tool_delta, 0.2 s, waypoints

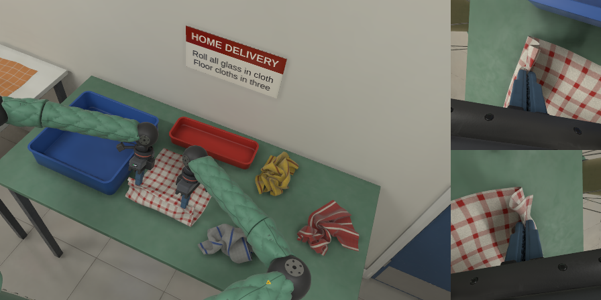R -56 1199 699, -16 93 -33, -41 -37 -83, 2. L -235 1195 790, -16 93 -34, 31 38 87, 2. Camera 2140, 6 78 63, 100 -8 0

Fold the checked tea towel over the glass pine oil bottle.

R500483506492500500501 L499519507507501500502
